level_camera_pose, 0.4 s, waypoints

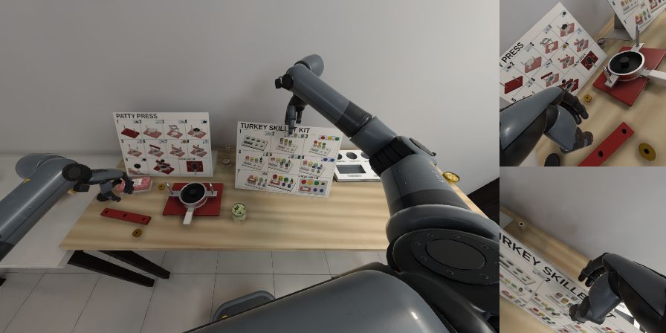R 163 401 565, -6 88 -47, 12 48 87, 46, tips 17 15 124, 26 77 125, 6 77 125, -13 40 66. L -463 518 332, -3 99 -17, -32 -17 -93, 24, tips 17 -27 123, 25 -67 124, 6 -67 124, -13 -40 66. Base. Camera 647, 0 74 67, 100 0 0
R541600391494588453512548587046t500500500i500500500m500500500r500500500 L384629333497599483468483407024t500500500i500500500m500500500r500500500 B500500500

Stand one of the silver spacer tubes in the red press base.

R541600391494588453512548587032t500506500i500492500m500492500r500500499 Lm500501500
